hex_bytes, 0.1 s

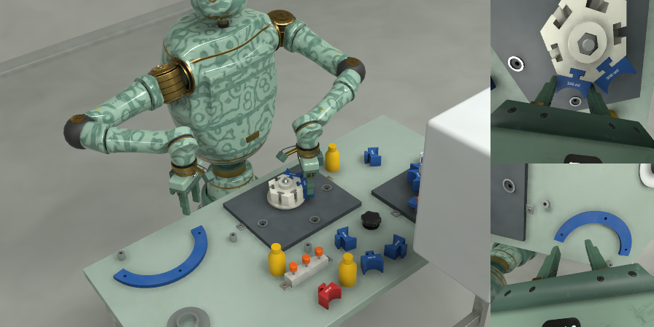R -244 1095 1304, -1 100 0, -42 0 -91, 48. L 94 1198 1485, -1 100 0, -10 0 99, 54. Base. Camera 1244, -5 59 80, 100 8 0

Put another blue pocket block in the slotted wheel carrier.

800800800800800800912800800800800800800996800800800
